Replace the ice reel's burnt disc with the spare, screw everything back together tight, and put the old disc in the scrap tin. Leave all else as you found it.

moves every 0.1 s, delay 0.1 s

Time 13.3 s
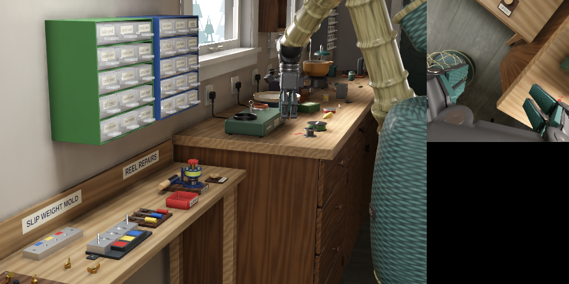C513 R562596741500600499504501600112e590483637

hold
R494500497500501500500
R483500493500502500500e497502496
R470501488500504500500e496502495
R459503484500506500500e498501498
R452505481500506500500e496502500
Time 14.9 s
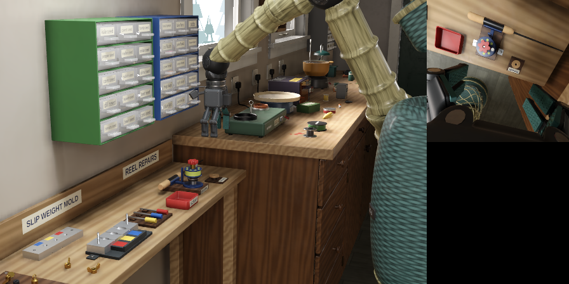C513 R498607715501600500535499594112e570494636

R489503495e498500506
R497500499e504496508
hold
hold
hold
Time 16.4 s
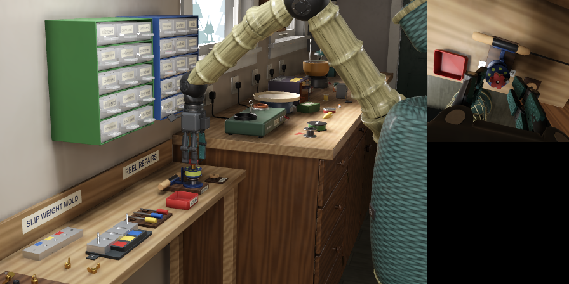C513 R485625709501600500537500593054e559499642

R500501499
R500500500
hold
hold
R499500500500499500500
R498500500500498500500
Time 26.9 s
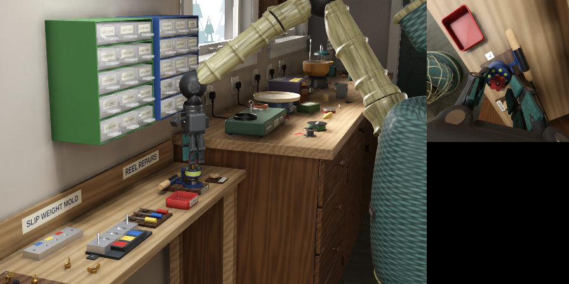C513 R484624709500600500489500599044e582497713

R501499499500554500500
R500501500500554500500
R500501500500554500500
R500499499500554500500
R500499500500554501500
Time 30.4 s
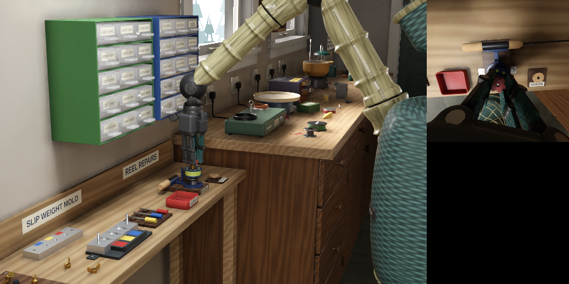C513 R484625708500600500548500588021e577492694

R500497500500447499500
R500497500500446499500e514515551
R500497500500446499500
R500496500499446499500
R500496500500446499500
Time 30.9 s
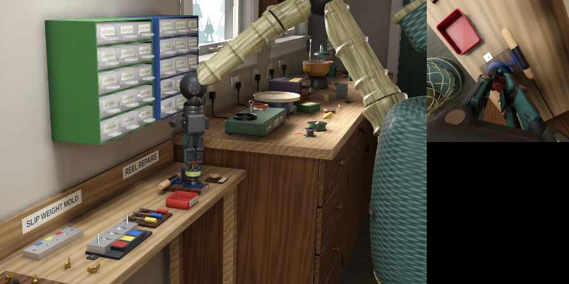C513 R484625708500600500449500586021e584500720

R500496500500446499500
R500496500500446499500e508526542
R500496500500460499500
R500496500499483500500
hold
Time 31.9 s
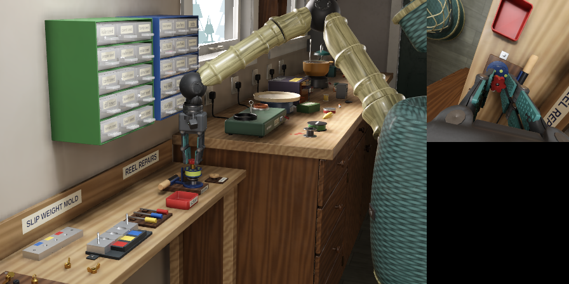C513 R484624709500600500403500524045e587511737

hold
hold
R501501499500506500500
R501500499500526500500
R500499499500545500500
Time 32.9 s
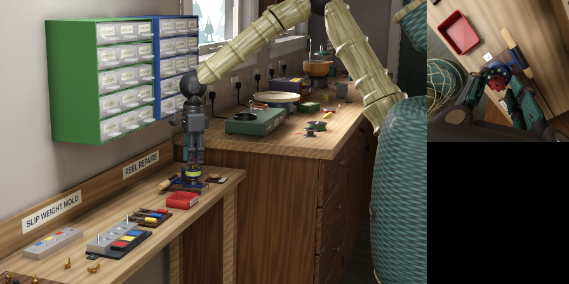C513 R484624709500600500500500600044e582496710

R501499499500554500500
R500500500500554500500e487490454
R500500500500554500500
R500500500500554500500
R500501499500553501500
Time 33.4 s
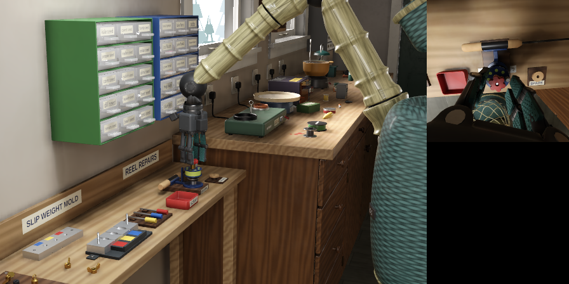C513 R484624709500600500581500558044e574491684

R500501499501553501500e485501454
R500500499500554500500
R500500499500554500500
R500500500500554500500
R500500499500554500500
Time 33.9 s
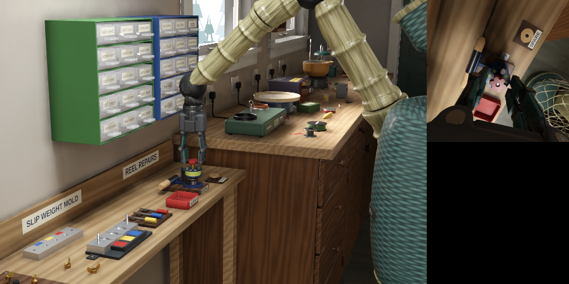C513 R484625709500600500591500459044e565494658

R500500499500553501500
R500501499500553501500
R501500500500548500500
R501501500500528500500
R500500500500509500500
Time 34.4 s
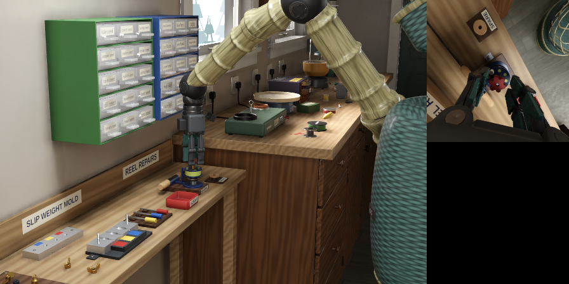C513 R484625708500600500527500404044e557502638

hold
hold
R500500499501499500460
R500500500501499500460
R500500500500500500460
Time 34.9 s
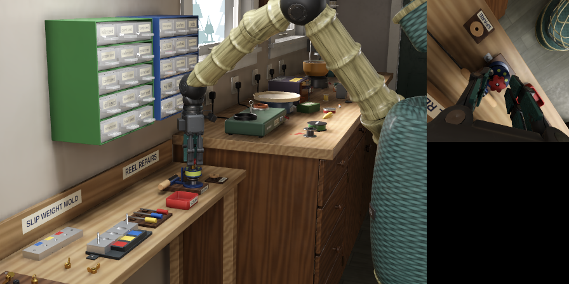C513 R484625709500600501527501404023e557502638

hold
R500500499500495500500
R500500499500474499500
R501499499500455499500e516482538
R501499500499447499500
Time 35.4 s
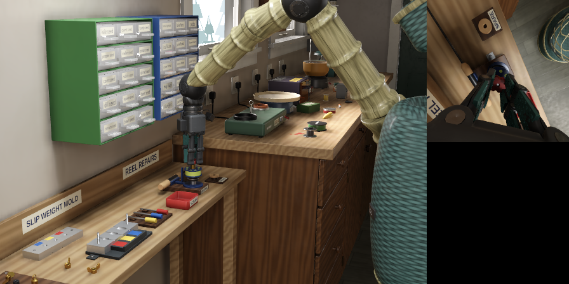C513 R484625709500600501559501419021e560498646

R501499500499445499500
R500499500499445499500
R500499500499445499500
R500498500499446499500
R500498500499446499500
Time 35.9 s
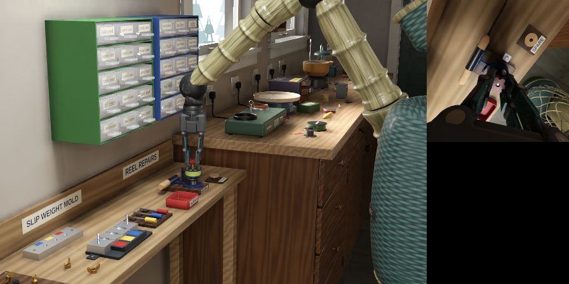C513 R484625709500600501599500512021e570491671

R500498500500446499500
R500498500500446499500
R500498500500446499500e516505552
R500498500499446499500
R500498500499446499500
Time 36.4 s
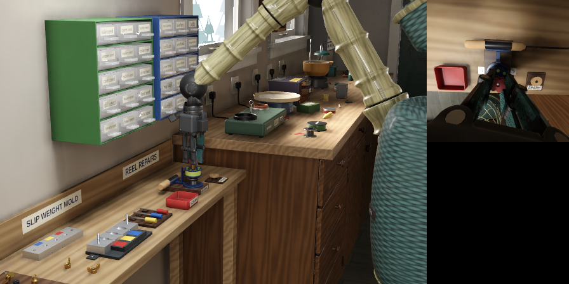C513 R484625708500600501539500592021e578493697

R500497500500446499500
R500497500500446499500
R500497500500446499500
R500497500500446499500e510522548
R500497500500446499500
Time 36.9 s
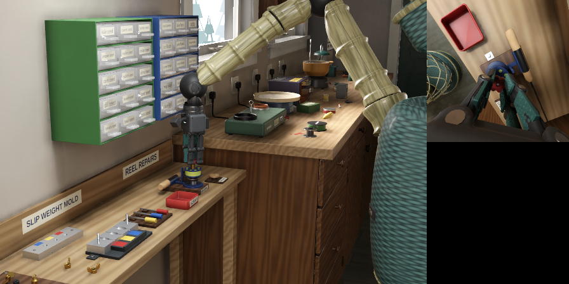C513 R484624708500600501440499580021e584502723

R500497500499446499500
R500497500500452499500
R500497500500472499500
R500497500500491500500
hold
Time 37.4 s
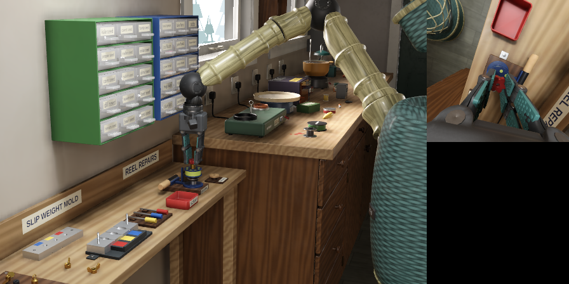C513 R484624708500600500403500524021e587510737

hold
R500497500500501500523
hold
hold
hold
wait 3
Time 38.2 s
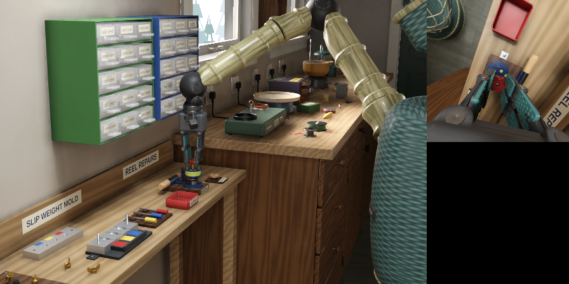C513 R484624709499600500403500524044e587511737

hold
R501500498500506499500
R500501499500526500500e497490485
R500500499500545500500
R501499499500553500500
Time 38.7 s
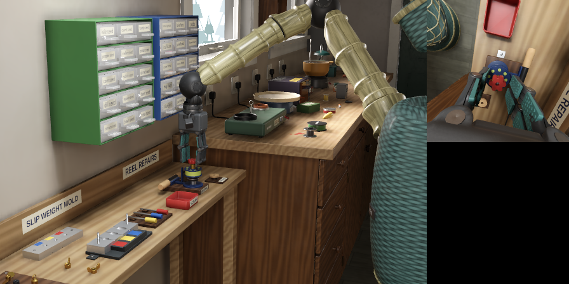C513 R484624709500600500419500558044e586506730

R500499499500554501500
R500500500500555501500
R501500500500555500500e490482456
R500500499500554500500
R500500500500553500500
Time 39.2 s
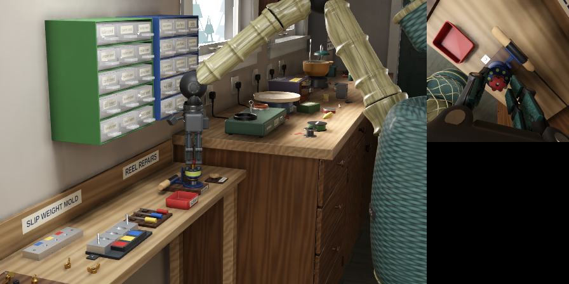C513 R484624708500600500511500599044e581495706

R500499500500554500500
R500499499500554501500
R500500499500554501500e486495454
R500501499500553500500
R500501500500554500500
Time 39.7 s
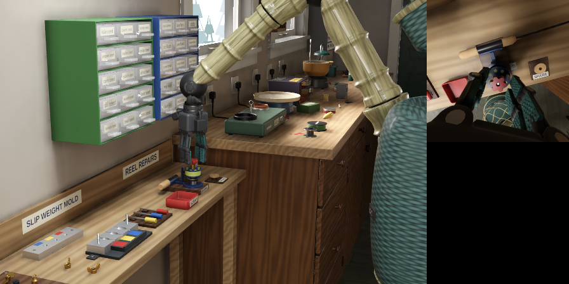C513 R484625709500600500595500531044e573491679

R500500499500554500500
R501499499500553500500e484506455
R500500500500554500500
R500501500500554500500
R500501499501553500500
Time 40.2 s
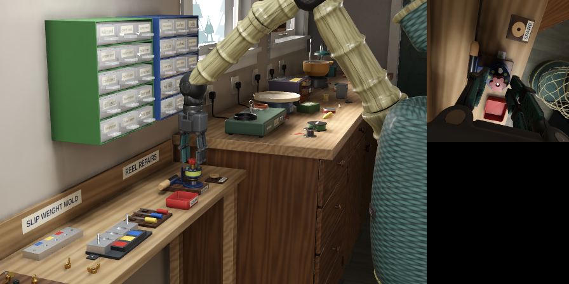C513 R484625709500600499581500441044e563495654

R501500499501554500500
R500500499500549501500e486516466
R500500500500528501500
R501500501500509500500
hold
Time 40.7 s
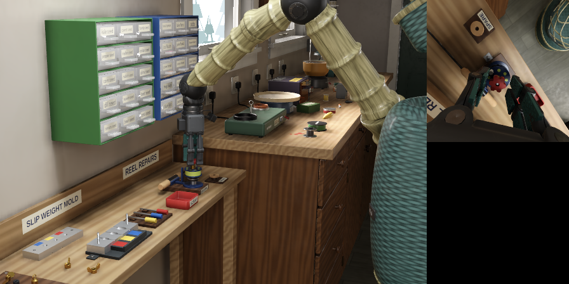C513 R484625709500600500526500403044e557502639

hold
hold
R500500500500499500460
R500500500500499500460
R500499499500500500460
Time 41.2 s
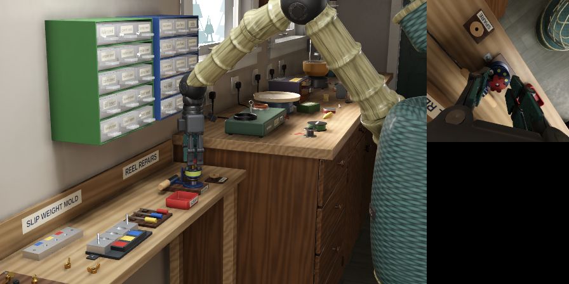C513 R484625709500600500527500404028e557502639

R500499499500500500472
hold
R500499499500486500500
R500499499500463500500
R501499499500449500500
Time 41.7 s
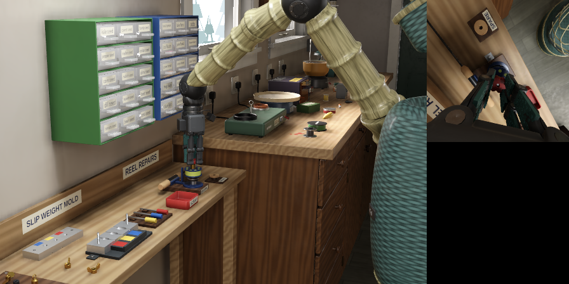C513 R484625709500600500551500414021e560499644

R500499499500445499500
R500498499500445499500
R500498499500445499500
R500498500499445499500
R500498500499445499500e519493553
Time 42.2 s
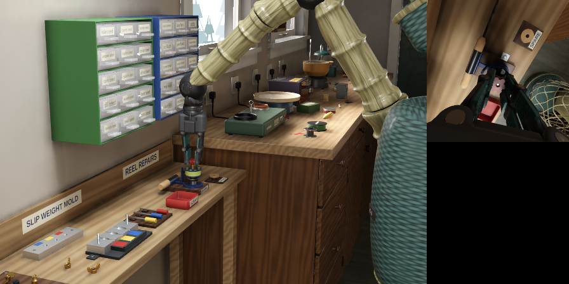C513 R484625709500600501600500501021e569492667

R500498500499446499500
R500498500499445499500
R500497500500446499500
R500497500500446499500
R500497500499446499500e515509553
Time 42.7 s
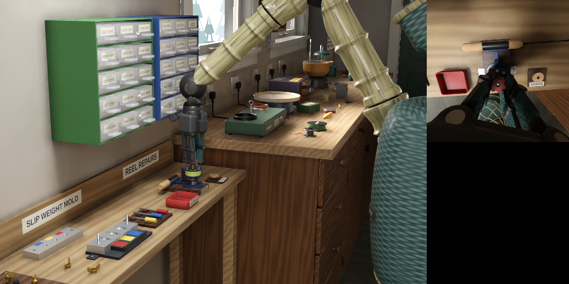C513 R484625708500600501539500592021e577492694

R500497500499446499500
R500497500500446499500
R500497500500446499500
R500496500500446499500e511520549
R500496500500445499500
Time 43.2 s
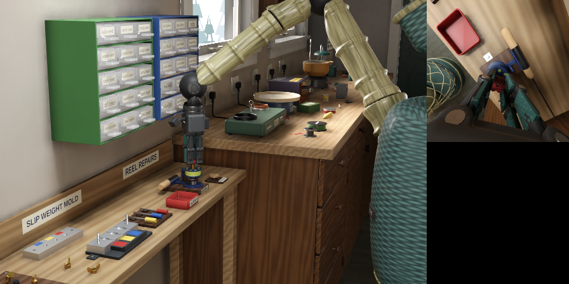C513 R484625708500600501448499586021e584501721

R500496500499446499500
R500496499500446499500
R500496500500461500500
R500496500499483500500
hold
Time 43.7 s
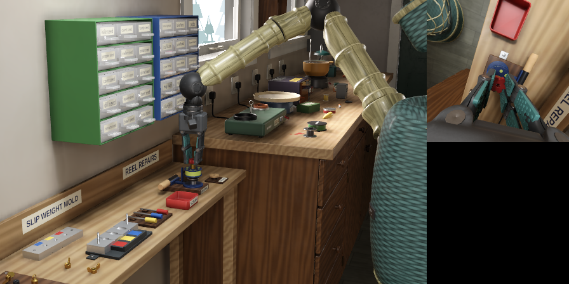C513 R484624708500600500403500524021e587511737

hold
R500496500500501500523
hold
hold
hold
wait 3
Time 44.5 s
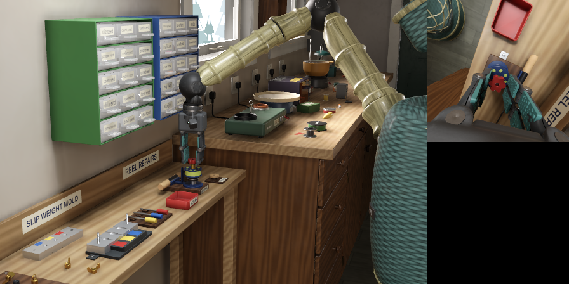C513 R484623709500600500403500525045e587510737

hold
R500501499500506500500
R501500499500526500500e497490485
R501500499500545500500
R500500499500553500500
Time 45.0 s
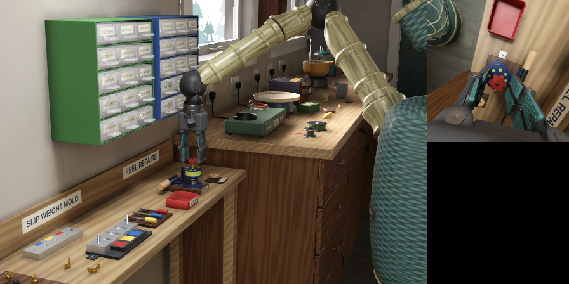C513 R484624709500600500413500550044e586506730

R500499499500554500500
R500499499500554500500e492479457
R500499500500554501500
R500500500501554501500
R500500499500554500500e488486454
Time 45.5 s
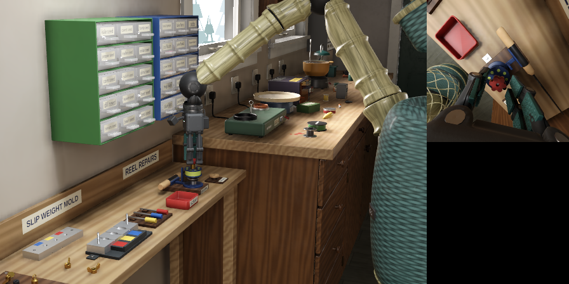C513 R484624709500600500500500600044e581494705

R500500499500554500500
R500500500500553500500
R500500499500553500500
R500500499500554501500e486498455
R500500500500554501500
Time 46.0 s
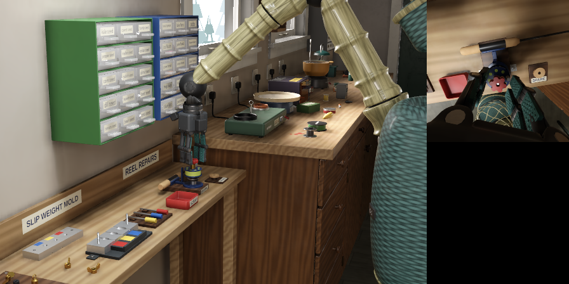C513 R484624708500600500587500550044e573491679

R501500500500554500500
R500500499500554500500
R500500499500553500500
R501500500500554500500e483511457
R500500500500554500500
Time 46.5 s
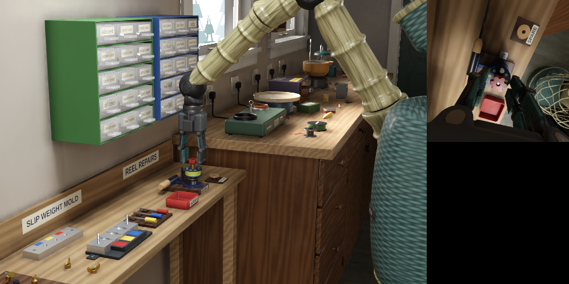C513 R484625708500600500587500450044e564495654

R500500500500554500500
R500501499501548500500
R500501499501528500500
hold
hold
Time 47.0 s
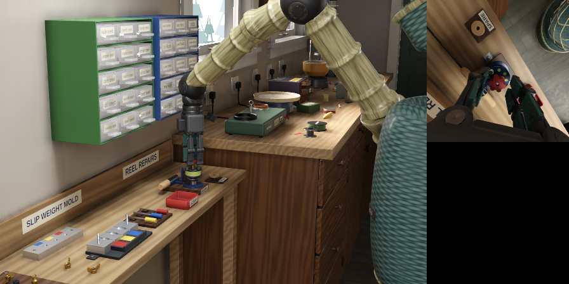C513 R484625708500600500526500404044e557502638

hold
R500499499500500500460
R501499500500500500460
R501500500500500500460
hold
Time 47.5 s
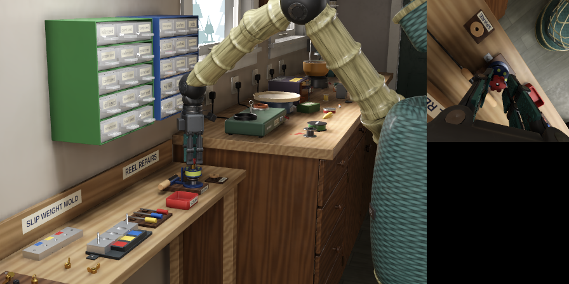C513 R484625709500600500527500404022e557502639

R500500499500494500500
R500500499500474500500
R500500499500455500500
R500500499500447499500
R500499500500445499500
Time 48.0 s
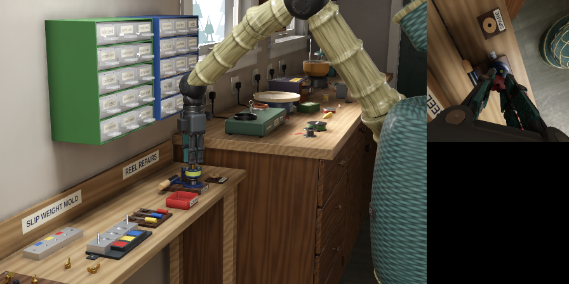C513 R484625709500600501575501434021e562496650

R500499500499445499500e520486550
R500499500499445499500
R500499500500445499500
R500499499500445499500
R500499499499446499500
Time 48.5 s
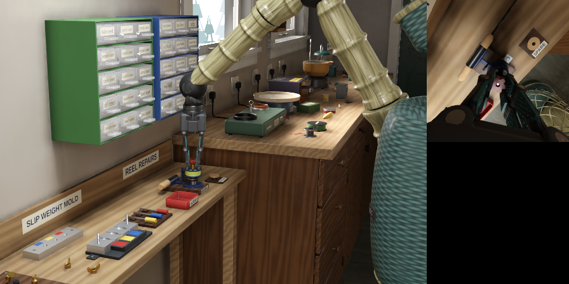C513 R484625708500600501597500522021e572491676

R500499500499446499500e516502552
R500498500500446499500
R500498500500446499500e514508552
R500498500500446499500
R500498500500446499500
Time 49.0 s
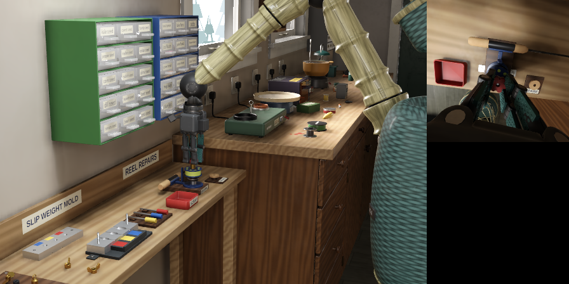C513 R484624708499600500529500596021e580494703

R500498500500446499500
R500498499500446499500
R500498499500446499500e509522546
R500498499500446499500
R500497500500447499500
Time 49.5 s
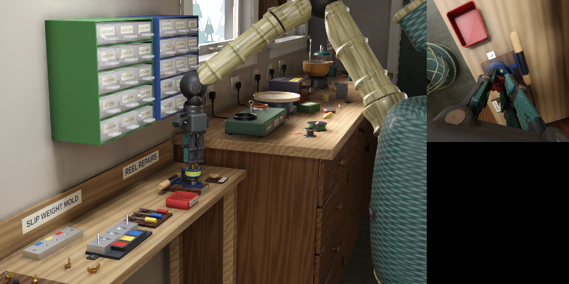C513 R484624708499600500432499573021e586504728

R500497500500451499500e505524535
R500497500500471499500
hold
hold
R500497499500501500523
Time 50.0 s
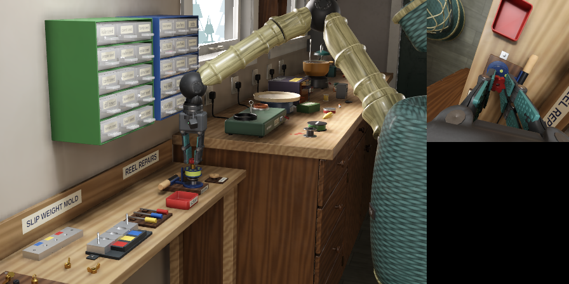C513 R484624708500600500403500525021e587511738

hold
hold
hold
hold
R500501500500515500500
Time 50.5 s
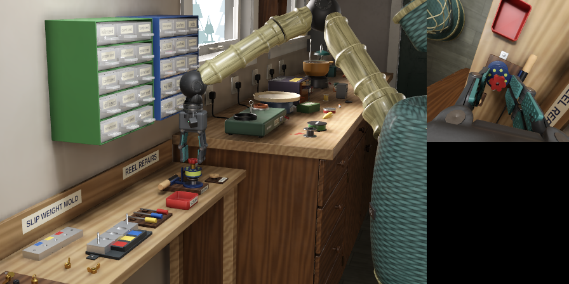C513 R484623709500600500403500525044e587511738

R500501500500537500500
R501500498500550500500e494478465
R500499498500554500500
R500500500500554500500
R500500500500554500500
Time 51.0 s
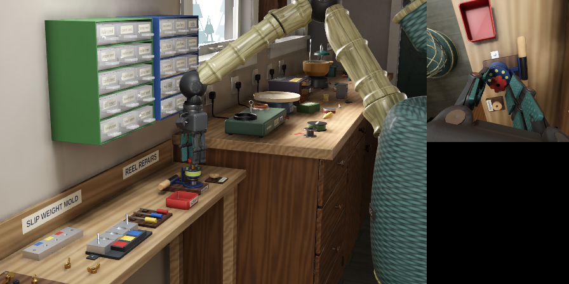C513 R484624708500600500450500587044e583500718

R501499499500554501500e490483457
R500499500500554501500
R500500500500554500500
R500500499500554500500
R500499499500554500500e487493453
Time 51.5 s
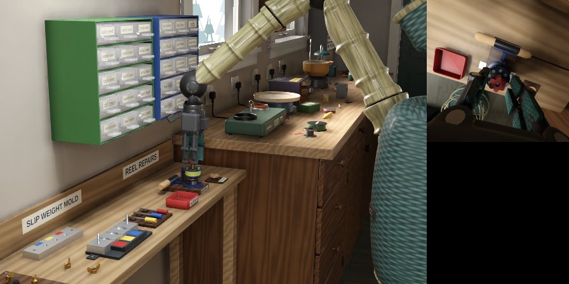C513 R484624708500600500559500581044e577492693

R501500500500554500500
R500501500500553500500
R500500499500553500500
R500499499501554500500e484504454
R500500500501554500500
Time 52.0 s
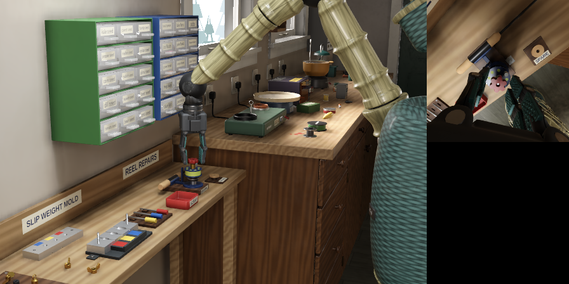C513 R484624708500600500600500500044e569492667

R500501500500554501500
R500501499500553501500
R501500499500554500500
R500500499500554500500
R500500500500540501500
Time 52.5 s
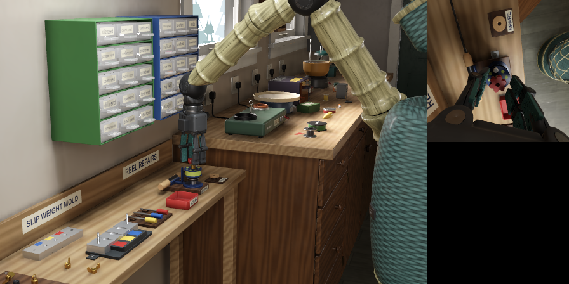C513 R484625708500600500550500413044e559500642

R500500500500517500500
hold
hold
hold
hold
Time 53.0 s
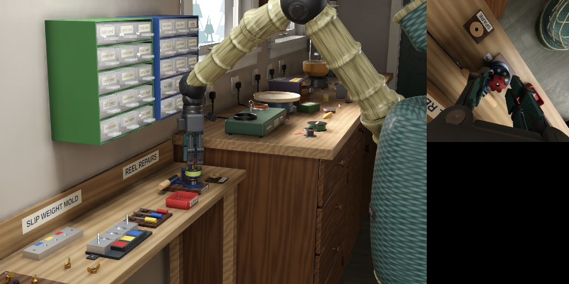C513 R484625708500600500526500403044e557501639

R500500500500499500460
R500500500500500500460
R501499499500500500460
R500499499501500500475
R500499499500495500500
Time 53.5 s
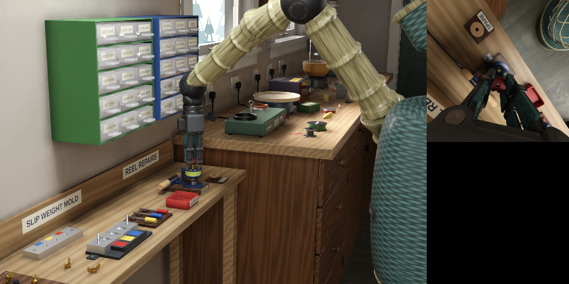C513 R484625709500600500526500404021e557501639

R500499499500477500500
R500499499500459500500
R500499499500451500500
R500498499500450499500
R500498499500450499500
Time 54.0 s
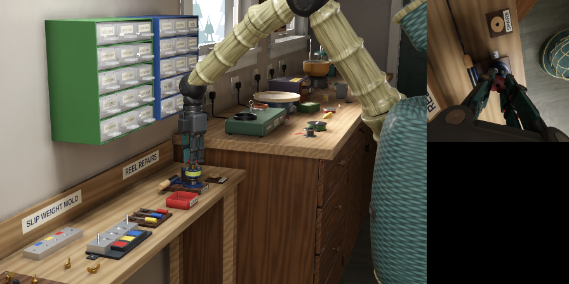C513 R484625709500600500577500437021e564495654

R500498499500450499500e519489546
R500498499499450499500
R500497500499450499500
R500497500499451500500
R500497499499450500500
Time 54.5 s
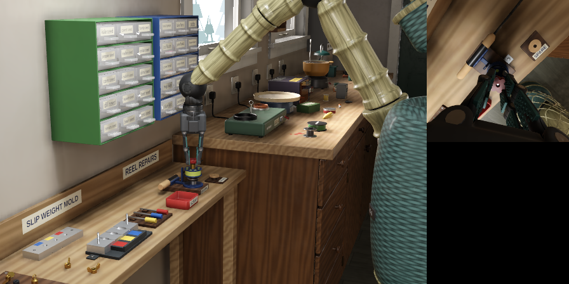C513 R484625708500600501596500526021e573491678

R500497500500451499500
R500497500500451499500
R500496500500451499500
R500496500500451499500
R500496500500451499500e513511547
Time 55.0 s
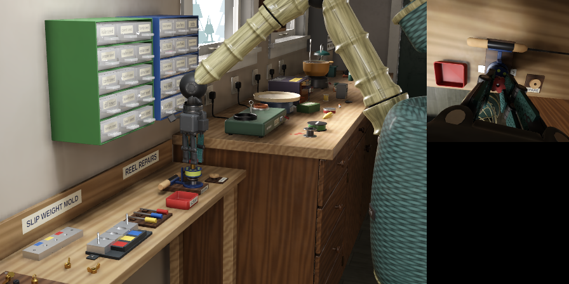C513 R484624708500600501534500594021e580493701

R500497499500456499500
R500500500499474500500
hold
hold
hold
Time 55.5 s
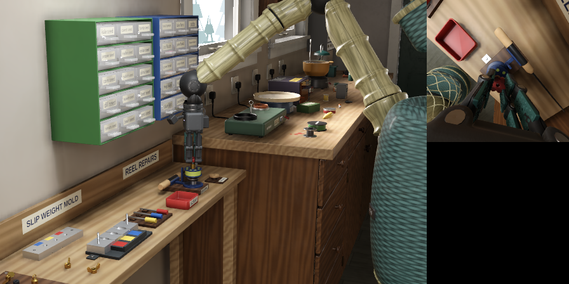C513 R484623709499600499483500599021e583497713

R501495500
R502490500
R511489502501504500500
R521493505501508499500
R533503508500511500500
